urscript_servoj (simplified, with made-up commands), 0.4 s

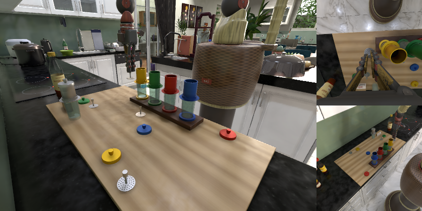R joints 29 21 35 91 0 33 -30, 522 -267 174, 1 0 -100, -3 100 0, 9. Torso joints 415. Camera 952 423 341, -61 -66 -43, -74 67 1
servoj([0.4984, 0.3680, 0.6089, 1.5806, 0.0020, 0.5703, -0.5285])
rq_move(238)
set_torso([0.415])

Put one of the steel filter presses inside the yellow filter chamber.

servoj([0.4498, 0.2323, 0.5629, 1.6523, 0.0021, 0.6894, -0.4803])
rq_move(255)
